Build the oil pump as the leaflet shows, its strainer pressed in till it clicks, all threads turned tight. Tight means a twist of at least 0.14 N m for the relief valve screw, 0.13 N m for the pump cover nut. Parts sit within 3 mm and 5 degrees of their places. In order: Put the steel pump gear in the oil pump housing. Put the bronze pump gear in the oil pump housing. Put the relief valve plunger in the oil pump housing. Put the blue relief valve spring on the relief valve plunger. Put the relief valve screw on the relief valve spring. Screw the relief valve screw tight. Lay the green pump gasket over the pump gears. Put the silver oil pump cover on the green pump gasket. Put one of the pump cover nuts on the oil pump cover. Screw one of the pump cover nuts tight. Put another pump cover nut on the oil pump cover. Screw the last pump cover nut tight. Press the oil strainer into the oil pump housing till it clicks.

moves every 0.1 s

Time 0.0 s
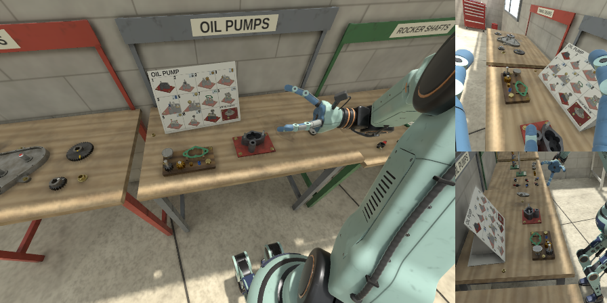C552 R546582351402506517518527595142t500418647i571541647m429541647e569518290

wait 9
R499500501t500501500i499500500m501500500
R495501503t500512500i490494500m510494500
R488503507501500498500
R477506512502501492500t500511500i491495500m509495500
R467509514503501486500t500507499i491495499m509495499
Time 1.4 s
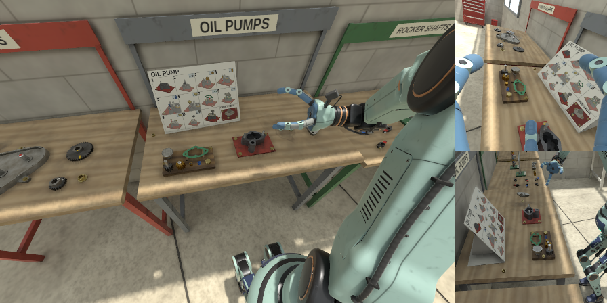C552 R541583354402511517520524595124t500430647i561535647m439535647e566517289

R460510512504502479500t500506500i491495500m509495500
R457511510505502473500t500505500i491495500m509495500
R457510505505502468500t500506500i490494500m510494500
R458510503505503466500t500507500i490494500m510494500
R459510501505502465500t500508500i490494500m510494500
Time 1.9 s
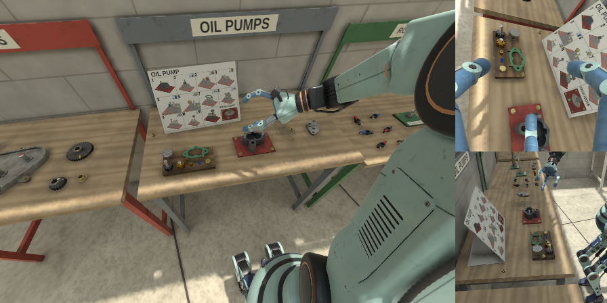C553 R518591359420556523530504595097t500439647i547527647m453527647e551509273

R460511499504501465500t500508500i490494500m510494500
R460511498504500466500t500508500i490494500m510494500
R458510497505499468500t500508500i490494500m510494500
R455511496505498471500t500508500i489494500m511494500
R455512495504497476500t500511500i489494500m511494500
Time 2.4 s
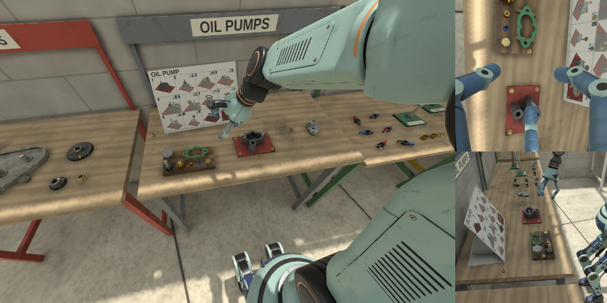C552 R496598357466590528523479595067t500452647i533519647m467519647e545507265

R455513494503496482500t500512500i489494500m511494500
R456514493502495489500t500512500i490494500m510494500
R457515492500494495500t500512500i495497500m505497500
R458515492499493498500t500513500i496498500m504498500
R457516491496493497500t500505500i496498499m504498499
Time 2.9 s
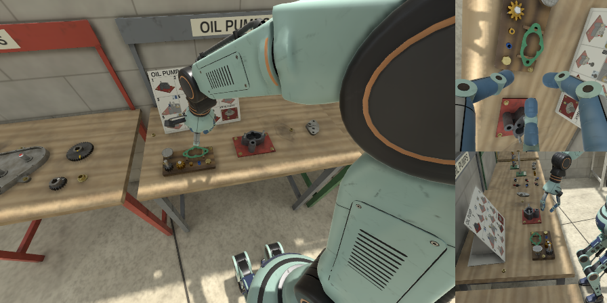C552 R472606353481594527509474596037t500470647i521512647m479512647e535511275

R457515492492493495500t500510496i485491493m515491493
R456516493489494493500t500503499i497498499m503498499
R456517493487494491500t500511496i489494494m511494494
R457520492488495490500t500499502i508504503m492504503
R460522493490495491500t500499502i507504503m493504503
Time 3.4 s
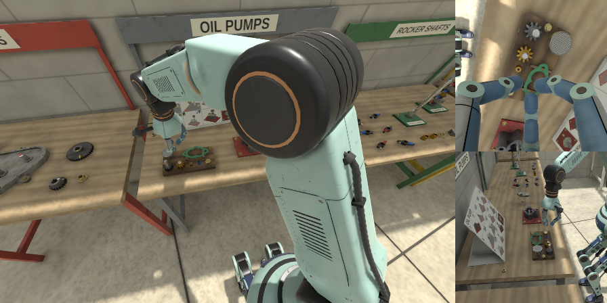C552 R449615348494600507495493600015t500480644i511507643m489507643e514525288

R467526494493496494500
R476528496496498497500
R486523497
R495515499
R499507500
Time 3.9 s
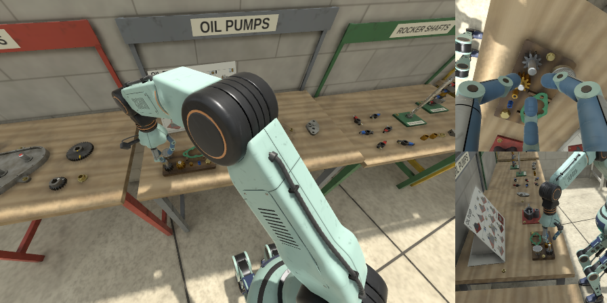C552 R437627345501600499491501600030t500477647i520511647m480511647e502537294

R500502500
hold
hold
R499507500
R498515499
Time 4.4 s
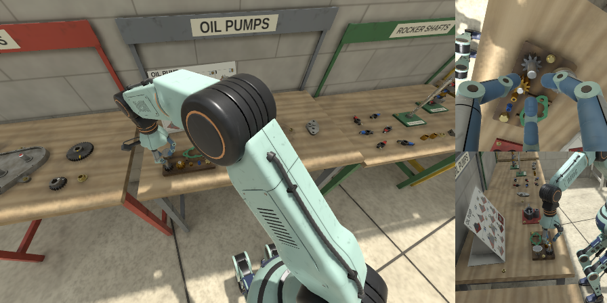C552 R437629346500600500491500600030t500477647i520511647m480511647e501538294

R498521499
R498522499500499501500
R499518499
R500511500
R500505500
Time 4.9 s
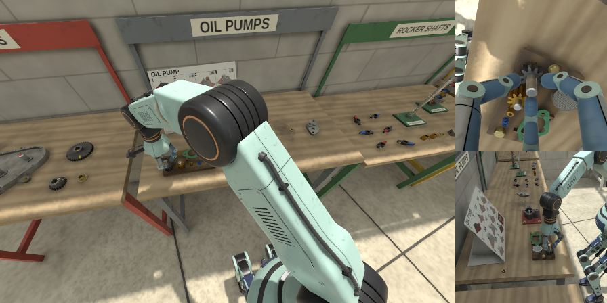C552 R436639345499600499490500600030t500477647i520511647m480511647e499541296

R500502500
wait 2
Rt500506500i495497500m505497500
hold
Rt500506500
Rt500506500i495497500m505497500
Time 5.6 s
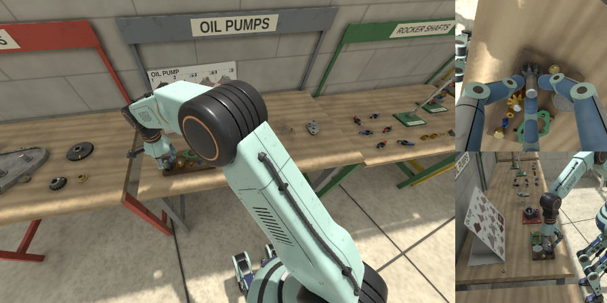C552 R436639345499600500490500600020t500482647i516509647m484509647e499541296

Rt500505500i495497500m505497500
Rt500506500i495497500m505497500
Rt500506500i495497500m505497500
Rt500502499i498499499m502499499
Rt500509495i488493493m512494493
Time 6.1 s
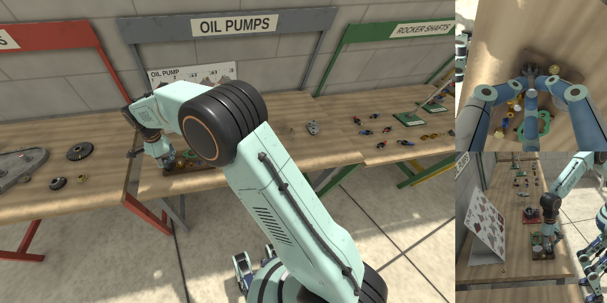C552 R436639345499600500490500600011t500487648i512507648m488507648e499541296

Rt500516490i478488485m521488485
Rt500522487i473484479m526485480
hold
Rt500515491i480488486m519489487
Rt500514492i481489487m518490488
hold
R500498500
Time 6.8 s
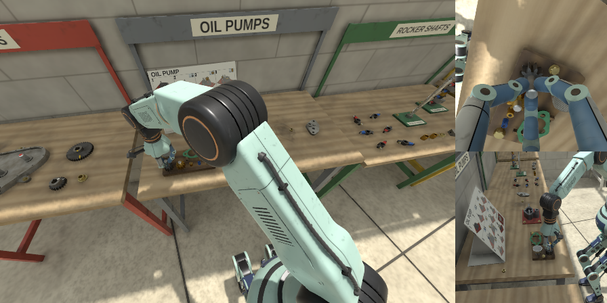C552 R436639345499600499490500600008t500489646i511506647m490506646e499541296

R500494500
R500488500
R500479500
R502472501
R509471504t500516491i478488485m521488486
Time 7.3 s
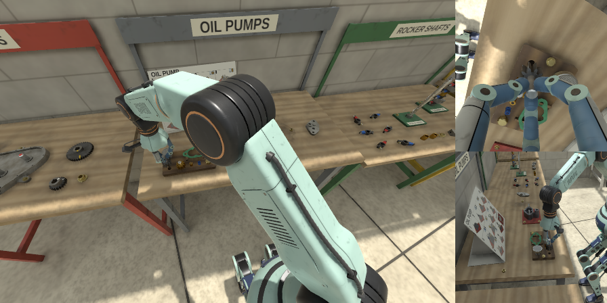C552 R437631345499600500490500600008t500489646i511506647m490506646e501538294

R518473508t500518489i476486482m523487483
R531478514t500520488i474485480m525486481
R541484518
R550488522
R555492524
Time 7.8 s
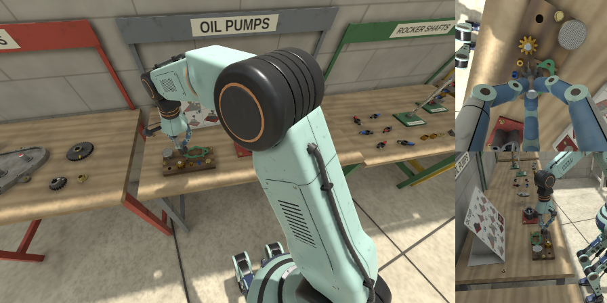C552 R458620355499600500490500600008t500489646i511506646m490506646e513529294

R556494524
R556494525
R555493524
R556493525
R555494524
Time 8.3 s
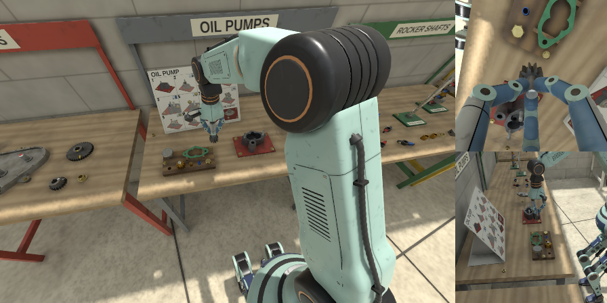C552 R489617369498600500490500600008t500489646i511506646m490506646e527524296

R555494524
R555494524
R554494524
R552498524
R547503521
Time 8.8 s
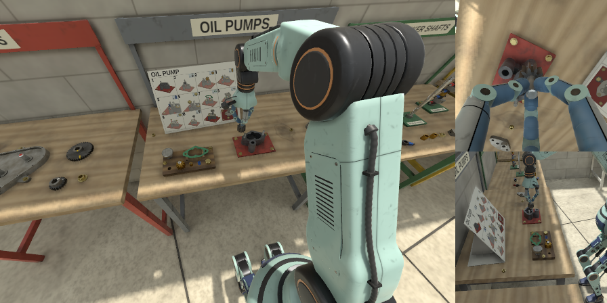C552 R518615382498600500490500600008t500489646i511506646m490506646e537525300

R537509516
R527516512
R515522507501500499500
R505526503
R500521500
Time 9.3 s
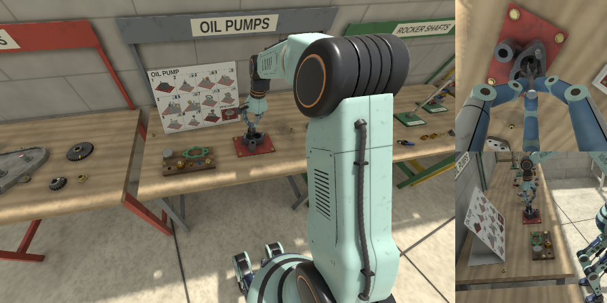C552 R528626386499600500490500600008t500489646i511506646m490506646e541529306

R500513499
R500506499
R500502500
hold
hold
hold
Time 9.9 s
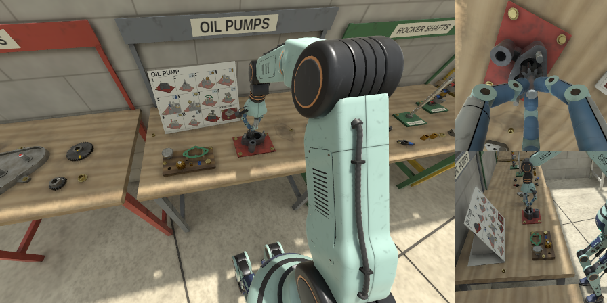C552 R528629386499600500490500600008t500489646i511506646m490506646e540530307

R500500499500502500500
R500501498500505501500
R499503498
R500504499
R500504500
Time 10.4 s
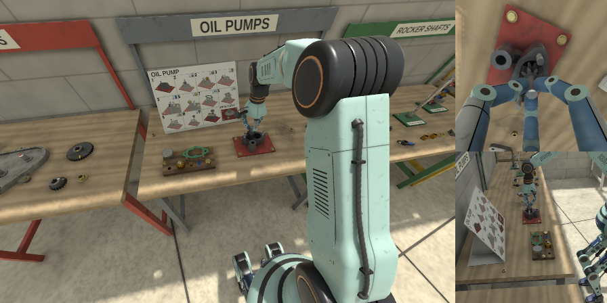C552 R528630385499600500495500600008t500489646i511506646m490506646e541530307

R500504501
R500504500
R500504500
R500504500
R500504500
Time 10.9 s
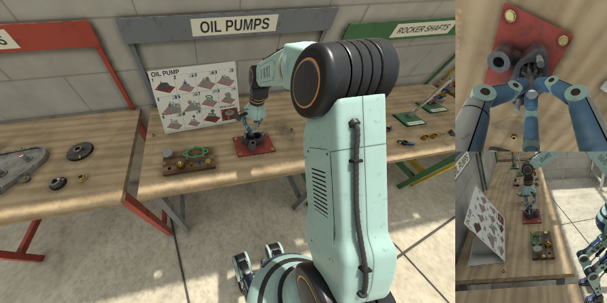C552 R528632386499600500495499600008t500489646i511506646m490506646e540531308

R500504500
R500505500
R500505500
R500504500
R500504499
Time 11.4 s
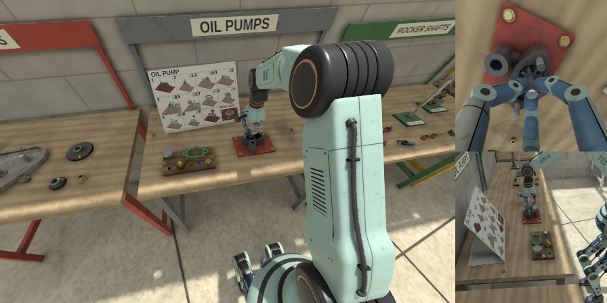C552 R528635386499600500495499600008t500489646i511506646m490506646e540532309

R500504499
R500504500
R500504500
R500502500
hold
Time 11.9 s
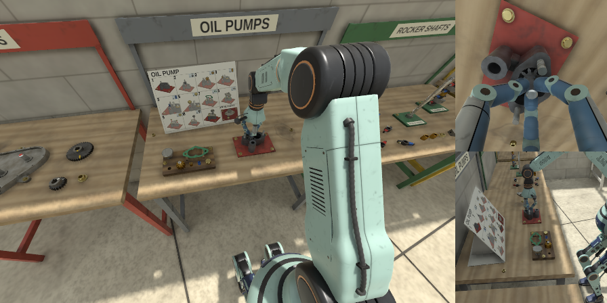C552 R528637386499600500495499600008t500489646i511506646m490506646e540533310

R500500500
hold
Rt500515492i479489486m520490487
Rt500505497i492496496m507496496
Rt500499500i501500500m499500500
Rt500497500i503501500m497501500
Rt500495500i504502500m496502500
Rt500494500i505503500m495503500
hold
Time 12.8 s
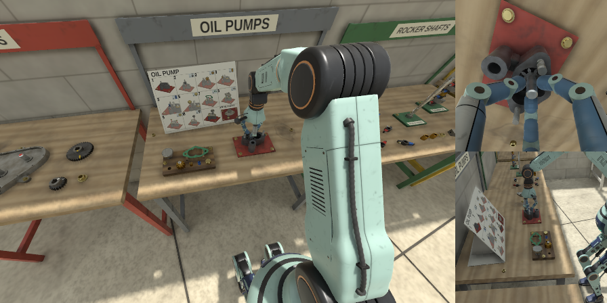C552 R528637386499600500495499600019t500482646i516509647m485509646e540533310

Ri502501500
Rm499501500
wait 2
R500494500
R500486500t500496500i503502500m497502500
R498480499
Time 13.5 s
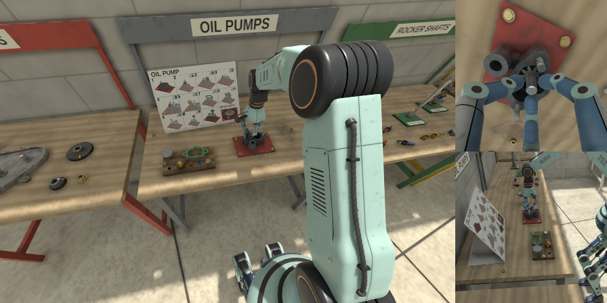C552 R528636386499600501495499600023t500481646i517510647m483510647e540531309

R494479497501500500500
R482482491505500501500
R470487483511500503500
R457493477519501506500
R448498472522501508500
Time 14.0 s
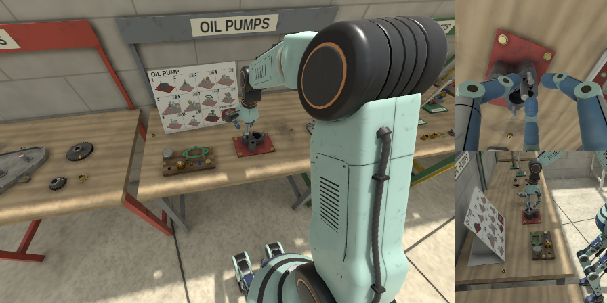C553 R515626380494598517496482598030t500477646i520511647m480512647e538521295

R445500470516501508500
R444501472508500507500
R443502473502500506500
R442502473498500505500
R443501473494500503500
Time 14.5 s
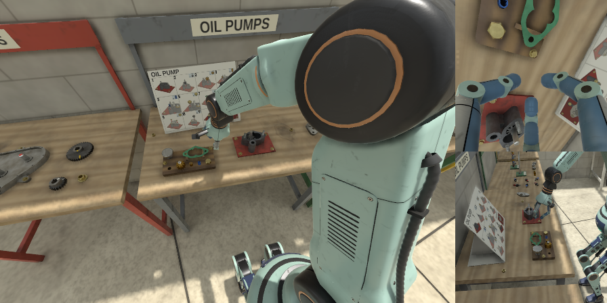C552 R488627366484593532500467594030t500477646i520511647m480512647e532516285

R442501473489500500500
R443503475483500493500
R444504477479500488500
R454507481483500489500
R464510484489500493500
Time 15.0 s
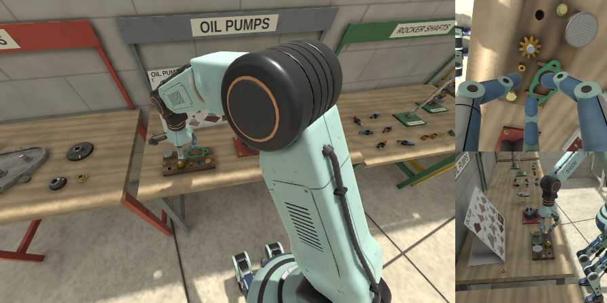C552 R455629350497600504499496600030t500477646i520511647m480512647e513528292

R479510490495500497500
R490510495
R497506499
hold
hold
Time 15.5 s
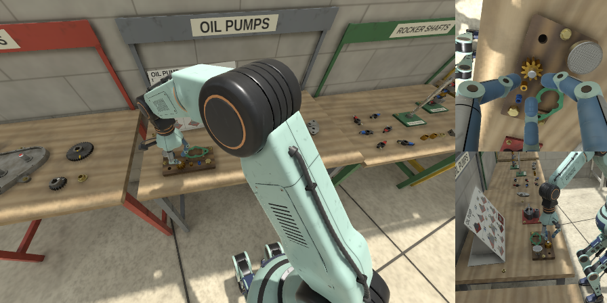C552 R449633347500600500498500600030t500477646i520511647m480512647e508533294

R500506500
R500513501500501500500
R500518501
R500520501
R500517500
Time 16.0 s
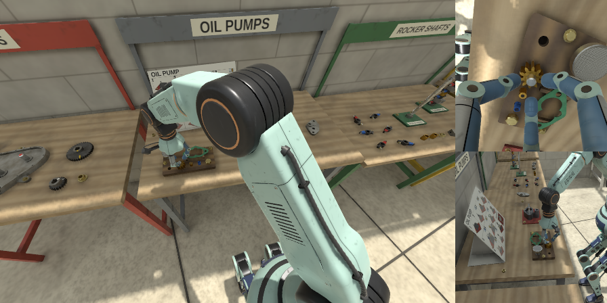C552 R449640348500600500499500600030t500477646i520511647m480512647e506535296

R500511500
R500505500
hold
hold
hold
Rt500505500i495497500m504497500
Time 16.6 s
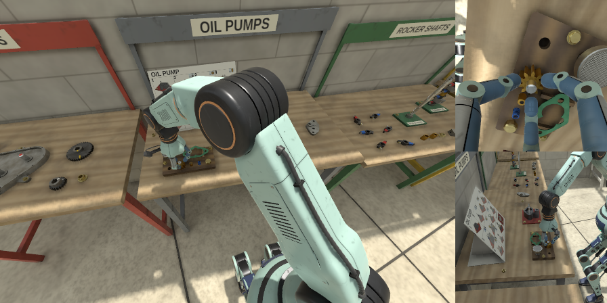C552 R449643348500600500499500600030t500477646i520511647m480512647e505537297

hold
Rt500505500i495497500m504497500
Rt500505500i495497500m505497500
Rt500505500i495497500m505498500
Rt500505500i495497500m505498500
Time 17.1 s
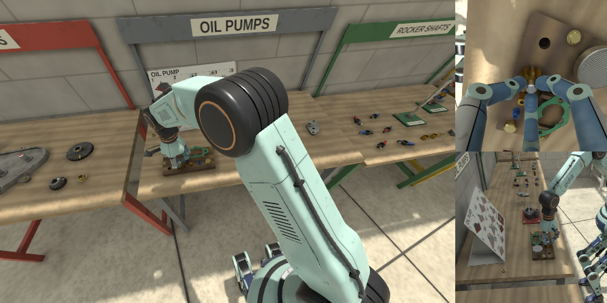C552 R449643348500600500499500600014t500485647i513507647m487508647e505537297

Rt500505500i494497499m505497500
Rt500500499i499499499m505497500
Rt500502499i497498498m502499499
Rt500509495i487492492m511493493
Rt500516492i479488487m518489487
Rt500516492i479488486m518489487
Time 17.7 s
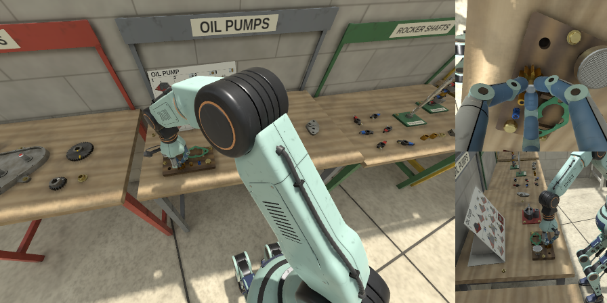C552 R449643348500600500499500600009t500487646i511506647m490506646e505537297

Ri480489487m518490488
hold
Ri481488487
hold
hold
R500494500
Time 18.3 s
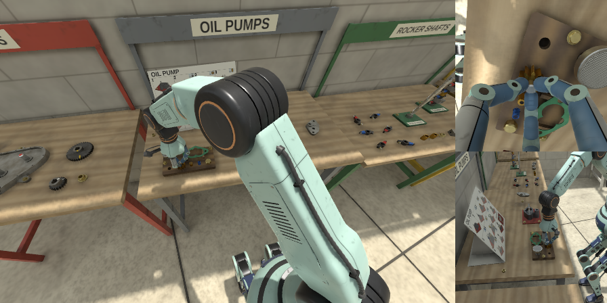C552 R449643348500600500499500600008t500488646i510506647m490506646e505537297

R501487500
R503479501
R508473504
R518473508t500517491i478486485m520489486
R529476513500499500500t500519490i476485483m522488484
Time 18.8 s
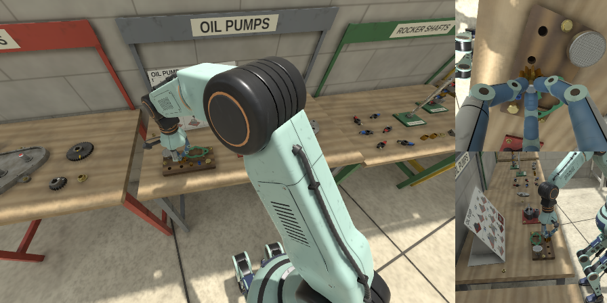C552 R453632350499600500499500600008t500488646i510506647m490506646e510531295

R542483519500498500500t500521488i474484480m525486481
R550487523500498500500t500520488
R555490525500498500500i474483480
R556490526500498500500
R557490526500497499500
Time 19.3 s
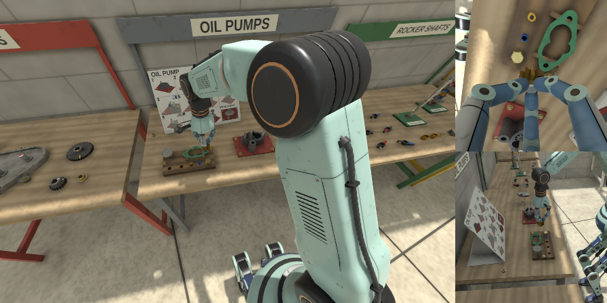C552 R480625362498600500496500600008t500488646i511506647m491506646e524525295

R557491525500497499500
R557491526500497499500
R556491526
R558491526500498499500
R557492525500497499500
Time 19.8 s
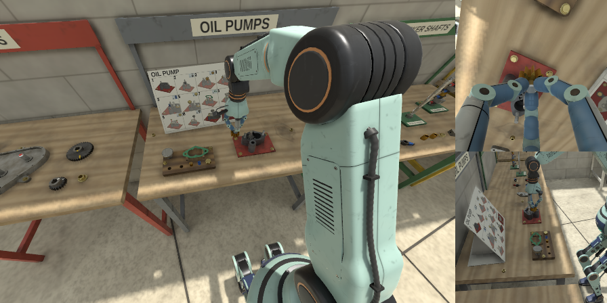C552 R512620376499600500490500600008t500488646i511506647m491506646e536524299

R552496524
R547500522501499500500
R537507517501499500500
R527514512
R515522507
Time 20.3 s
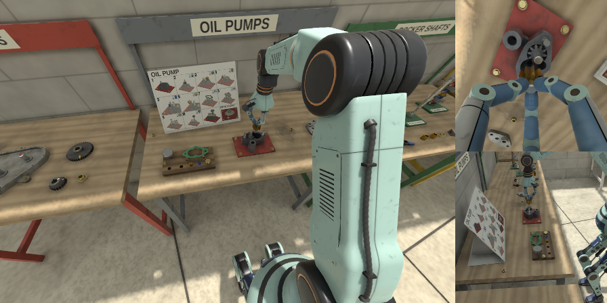C552 R535622387498600500488500599008t500488646i511506647m491506646e543528305

R505527502500500499500
R500522500
R499514500
R500506500
hold
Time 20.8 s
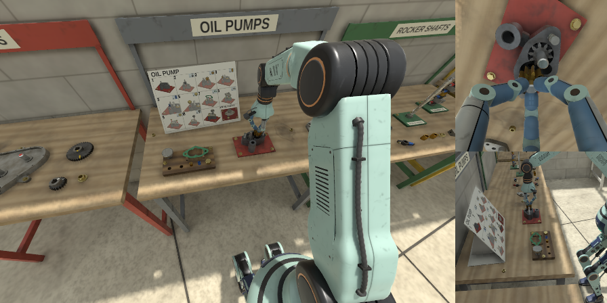C552 R536632387499600500488500599008t500488646i511506647m491506646e543531309

hold
hold
R500500499
R500501499
R500502499
R499504500
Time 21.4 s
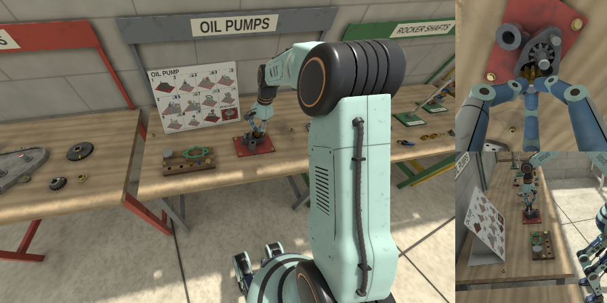C552 R536632387499600500488500599008t500488646i511506647m491506646e543531309

R499505500
R500504500
R500504500
R500504500
R500504500
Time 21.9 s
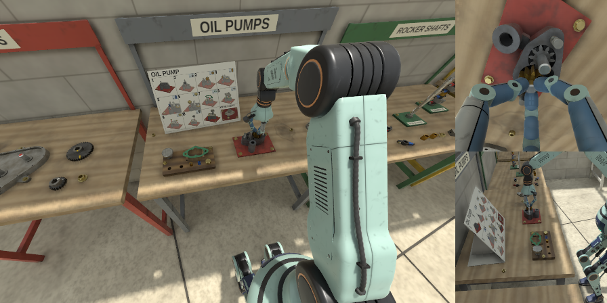C552 R536636387499600500488500599008t500488646i511506647m491506646e543532310

R500504500
R500504500
R500504500
R500505500
R500505500
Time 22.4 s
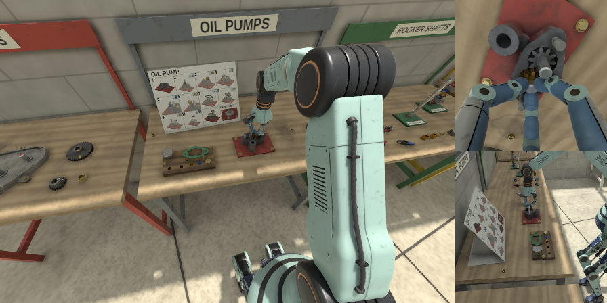C552 R536638387499600500488500599008t500488646i511506647m491506646e543533311

R500504500
R500504500t501520488i475482480
R500505500
R500505500
R500503499
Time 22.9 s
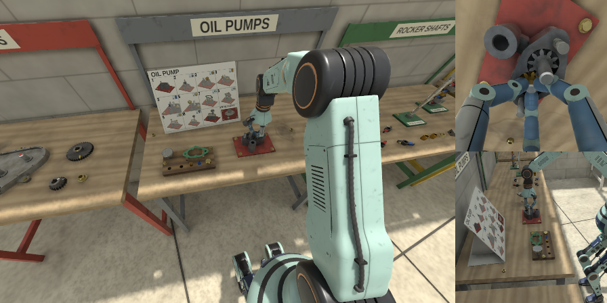C552 R536641387499600500488500599008t500488646i511506647m491506646e543534312

hold
hold
hold
R500501500t500511494i486490491m513492492
Rt500501500i499500500m501500500
Rt500498500i502501500m498501500
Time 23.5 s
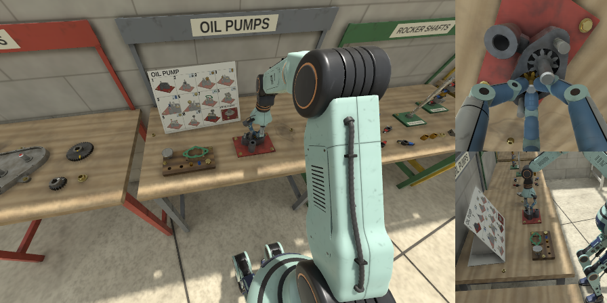C552 R536641387499600500488500599009t500488646i511506647m490506646e543534312

Rt500496500i504502500m497502500
Rt500495499m497502499
Rt500496500i503501500
Rt500499500i503501500m498501500
Ri503501500
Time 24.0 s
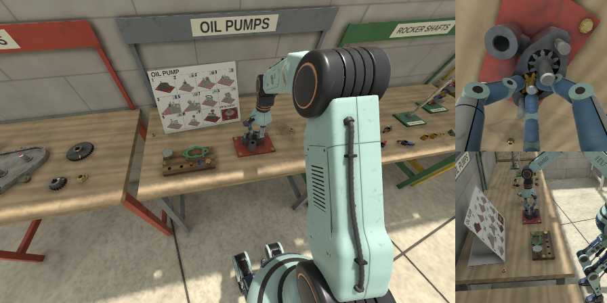C552 R536641387499600500488500599018t500483646i515508646m486509646e543534312

hold
hold
R500493500i500500501
R500485500
R500477500t500499500m499500500
R498472499t500495500i503502499m495502500
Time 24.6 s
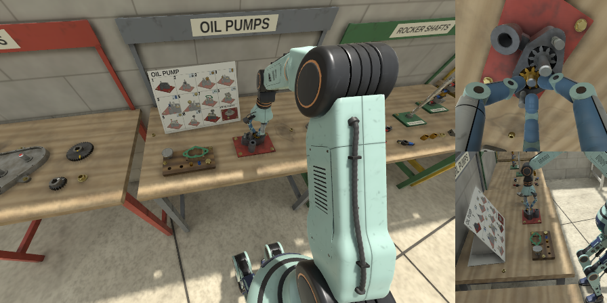C552 R536635387499600500488500599019t500483646i516509647m486509646e543532310

R491476495502500500500i503502499
R481486490505500501500
R467495483513500503500
R455502476521499505500
R448506471521498507500
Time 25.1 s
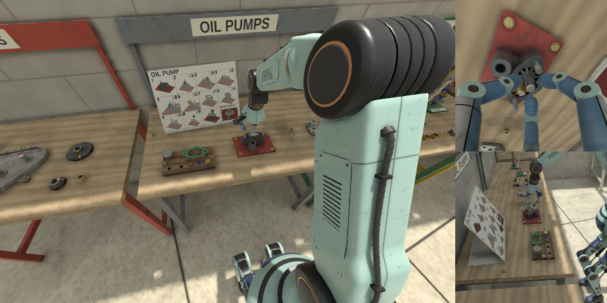C553 R522629381495598520488480597028t500478646i519511646m481511646e540521296

R445508470515498508500
R444509471508498506500
R443510472501498505500
R443510473497498504500
R443510473494498502500
